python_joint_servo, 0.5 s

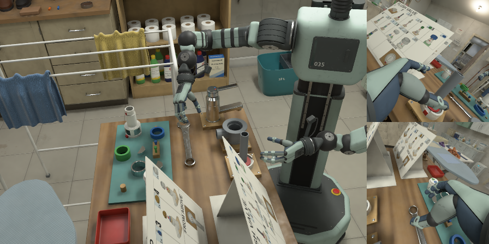R joints 132 120 72 121 71 3 -52, 367 -444 180, 21 45 -87, 90 -43 -1, 60, tips 12 3 105, 20 75 106, 5 76 105, -8 34 55. L joints 74 11 46 100 -51 26 -27, 410 -171 123, -12 -99 -9, -99 12 0, 78, tips 13 7 104, 20 -82 107, 5 -86 105, -8 -34 56. Torso joints 741. Base. Camera 1326 -134 950, -74 -26 -62, -29 95 -6
right.servo_j([2.299, 2.094, 1.255, 2.116, 1.233, 0.058, -0.916])
right.gripper.move(0.060)
right.move_thumb(0.012, 0.003, 0.105)
right.move_index(0.020, 0.075, 0.106)
right.move_middle(0.005, 0.076, 0.105)
right.move_ring(-0.008, 0.034, 0.055)
left.servo_j([1.298, 0.188, 0.802, 1.744, -0.897, 0.452, -0.464])
left.gripper.move(0.078)
left.move_thumb(0.013, 0.007, 0.104)
left.move_index(0.020, -0.082, 0.107)
left.move_middle(0.005, -0.086, 0.105)
left.move_ring(-0.008, -0.034, 0.056)
torso.move(0.741)
base.move(0.000, 0.000, 0.000)

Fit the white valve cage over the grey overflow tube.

right.servo_j([2.200, 2.181, 1.366, 2.072, 1.217, 0.248, -0.773])
right.move_thumb(0.013, 0.003, 0.105)
right.move_index(0.019, 0.076, 0.106)
left.servo_j([1.300, 0.189, 0.803, 1.746, -0.895, 0.453, -0.463])
left.gripper.move(0.079)
left.move_index(0.020, -0.085, 0.105)
left.move_middle(0.005, -0.085, 0.105)
